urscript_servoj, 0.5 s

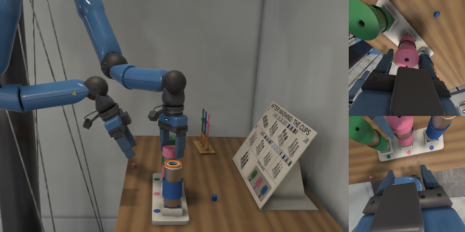R joints -17 -24 124 0 -71 5, 376 -125 173, 45 14 -88, 22 -97 -4, 73. L joints -37 30 65 0 -95 84, 507 -101 171, 0 0 -100, 73 -68 0, 70. Torso joints 817. Base. Camera 690 -1169 586, -16 95 -27, 98 17 3
servoj([-0.2957, -0.4233, 2.1562, 0.0022, -1.2402, 0.0857]) # right
rq_move(58) # right
servoj([-0.6371, 0.5203, 1.1321, 0.0014, -1.6531, 1.4604]) # left
rq_move(64) # left
set_torso([0.817])
set_base([0.000, 0.000, 0.0000])

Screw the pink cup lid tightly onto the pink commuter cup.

servoj([-0.6370, 0.5196, 1.1319, 0.0012, -1.6527, 1.4614]) # left
rq_move(120) # left
